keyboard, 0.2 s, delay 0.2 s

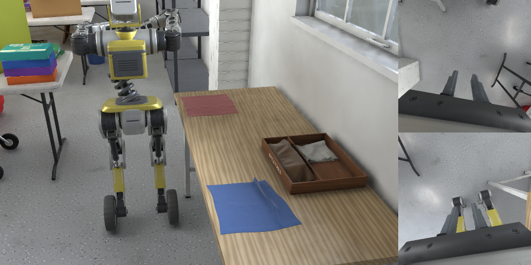R -416 735 2177, 0 100 0, 99 0 13, 31. L -445 734 2409, 0 100 0, -99 0 -12, 31. Base. Camera 866, 0 47 89, 100 0 0

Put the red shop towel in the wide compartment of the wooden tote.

B 0 0 -3.1
